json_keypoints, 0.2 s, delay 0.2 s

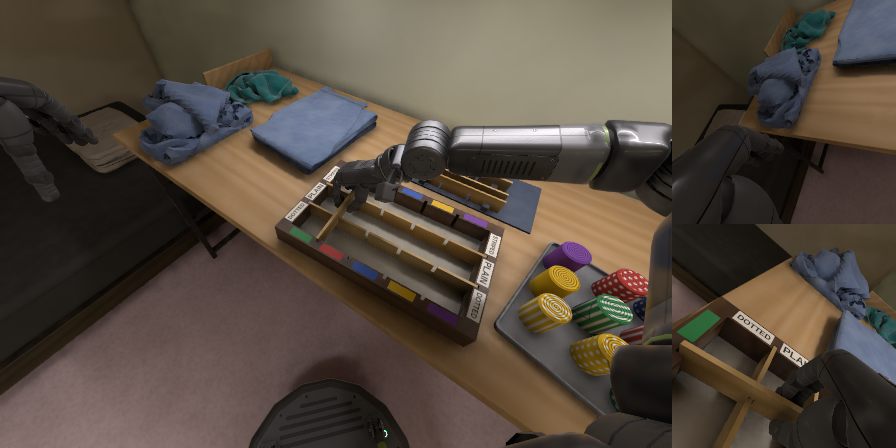R 517 -127 44, 2 8 -100, 68 73 8, 1, tips 14 39 124, 23 55 125, 6 55 125, -10 43 55, -22 42 51. L 496 285 237, 0 0 -100, -100 0 0, 96, tips 15 12 123, 21 -106 124, 4 -106 125, -13 -107 122, -28 -104 102. Base. Head -11 43. Camera 152 -16 468, 60 -14 -79, -19 -98 3
{"right": {"points": [514.1, -136.3, 163.4, 510.0, -134.2, 43.0, 524.1, -118.9, 44.6], "thumb": [14.4, 39.3, 124.1], "index": [23.3, 55.4, 124.9], "middle": [6.0, 55.1, 124.9], "ring": [-10.0, 43.5, 55.0], "little": [-21.9, 41.9, 50.8]}, "left": {"points": [496.0, 284.9, 356.6, 437.8, 284.7, 236.7, 553.8, 284.7, 236.5], "thumb": [15.1, 12.0, 123.1], "index": [21.1, -105.7, 124.2], "middle": [4.0, -106.2, 125.3], "ring": [-12.5, -106.9, 121.5], "little": [-28.1, -104.4, 102.2]}, "base": [0.0, 0.0, 0.000], "head": [-0.197, 0.753]}

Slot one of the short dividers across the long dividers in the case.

{"right": {"points": [507.3, -131.4, 164.6, 505.1, -131.7, 44.2, 518.6, -117.0, 45.5], "thumb": [15.8, 54.6, 118.2], "index": [22.2, 49.4, 122.5], "middle": [5.4, 48.5, 121.6], "ring": [-10.3, 42.6, 55.6], "little": [-21.3, 41.5, 51.7]}, "left": {"points": [497.3, 284.8, 356.3, 439.3, 284.6, 236.3, 555.3, 284.7, 236.2]}}
